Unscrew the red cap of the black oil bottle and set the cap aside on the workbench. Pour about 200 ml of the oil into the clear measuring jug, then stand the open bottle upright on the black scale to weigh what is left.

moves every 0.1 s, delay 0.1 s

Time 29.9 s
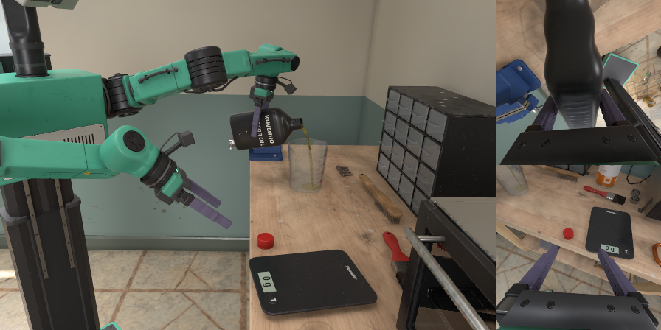C521 R492591421571567522529500404080e385538371 L513580535487599505463500407057e478523473

hold
hold
hold
L498497499
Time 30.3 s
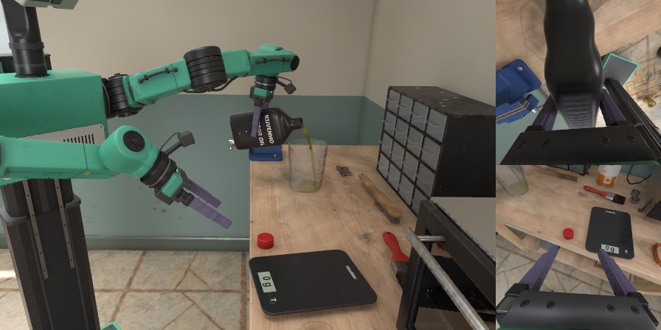C521 R492591421571567522529500404080e385538371 L513580535487599505463500407057e478523473

hold
hold
hold
hold
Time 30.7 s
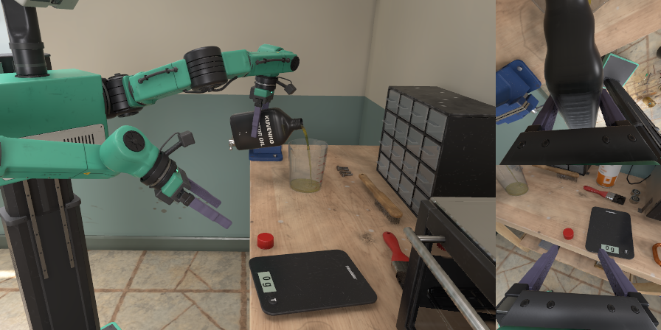C521 R492591421571567522529500404080e385538371 L513580535487599505463500407057e478523473

hold
hold
hold
hold
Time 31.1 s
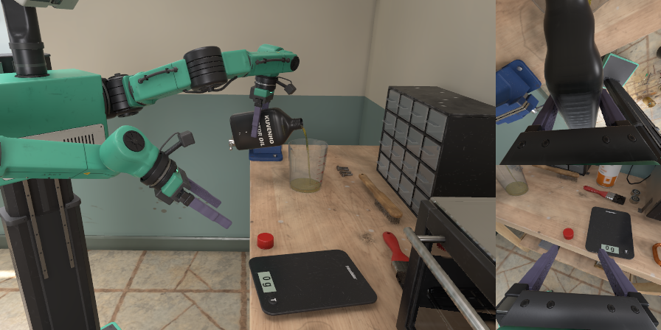C521 R492591421571567522529500404080e385538371 L513580535487599505463500407057e478523473

hold
hold
hold
hold
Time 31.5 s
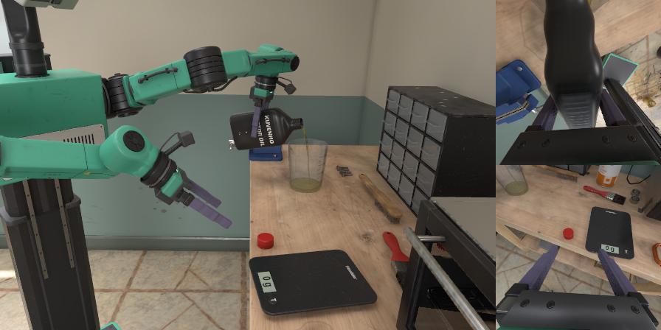C521 R492591421571567522529500404080e385538371 L513580535487599505463500407057e478523473

hold
hold
hold
L497496500501500501500
